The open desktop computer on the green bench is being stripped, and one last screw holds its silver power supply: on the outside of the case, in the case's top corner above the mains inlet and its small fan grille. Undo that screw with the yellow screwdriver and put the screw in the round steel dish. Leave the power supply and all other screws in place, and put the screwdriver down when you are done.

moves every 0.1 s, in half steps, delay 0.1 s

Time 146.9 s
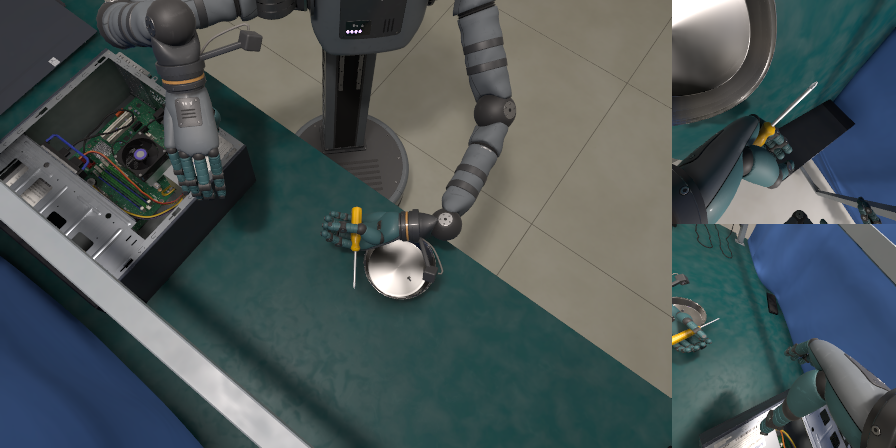C570 R454681345500600500512500401096t515488623i521606624m504606625r487607622l472604602e412672407 L501728332409459508541409504012t515466624i521438626m504440625r488441622l473437609e585714391

Li499504499
L502498503499504494500
L502496503497510483500i500501500
L500492504496516470500
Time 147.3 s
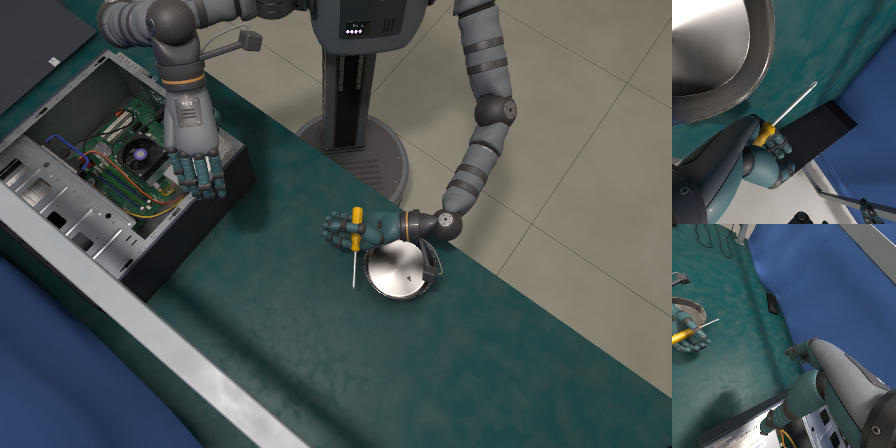C570 R454681345500600500512500401096t515488623i521606624m504606625r487607622l472604602e412672407 L501728332408463510538408504013t515467624i521440625m504440625r488439622l473437609e585713390

L500490507494522459500
L501490509492524453500
L500490507492526449500
L496492509489526448500
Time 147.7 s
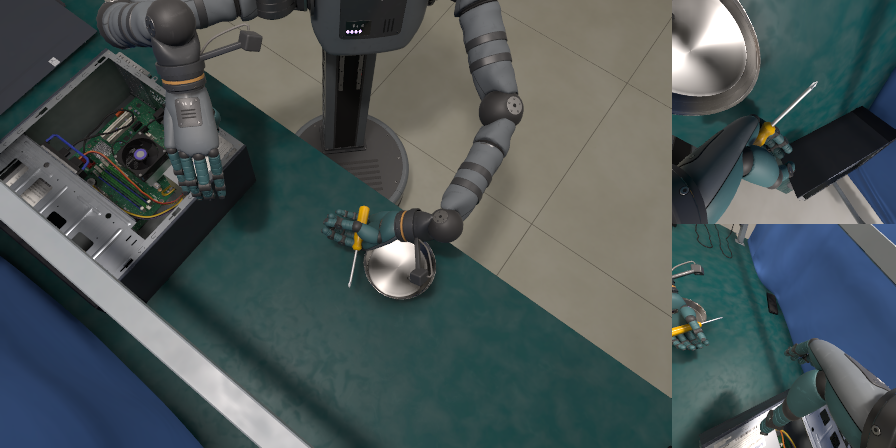C570 R454681345500600500512500401096t515488623i521606624m504606625r487607622l472604602e412672407 L501728334404494527507400505013t515467624i521439626m504440625r488439622l473437609e583702383

L495496510487526449500
L495502510484526451500
L495508510477526455500i500501500
L495516510472528458500
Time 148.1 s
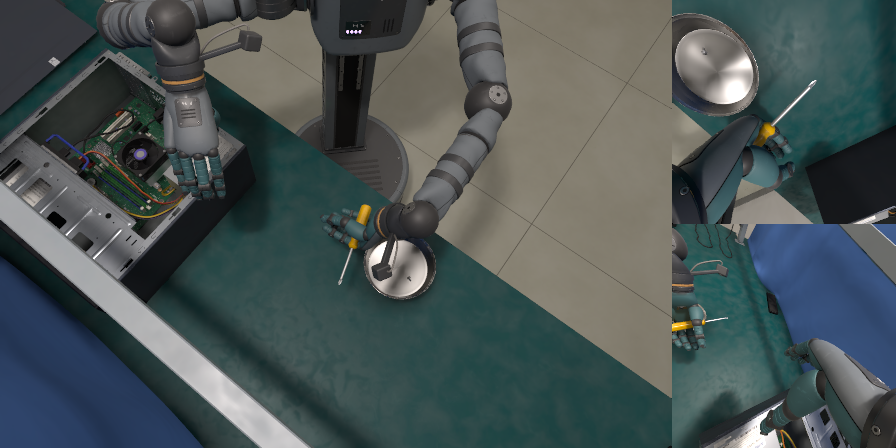C570 R454681345500600500512500401096t515488623i521606624m504606625r487607622l472604602e412672407 L500730336417534544471406518013t515467624i521439626m504440625r488439622l473437609e571687378

L494522513469528458500
L494524513469526458500
L494524513469526461500
L493524511470522462500
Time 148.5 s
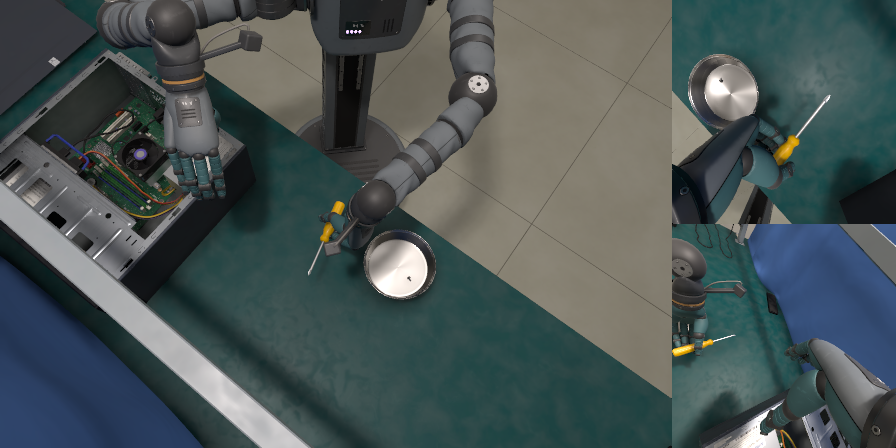C570 R454681345500600500512500401096t515488623i521606624m504606625r487607622l472604602e412672407 L500736338444568547450427546013t515467624i521440626m504440626r488439622l473437609e563681377

Re501502497 L493526511472516466500e465504505
L495526510472510470500e473518505
L498524508475504475500e474520504
L500524507477502479500e474520504
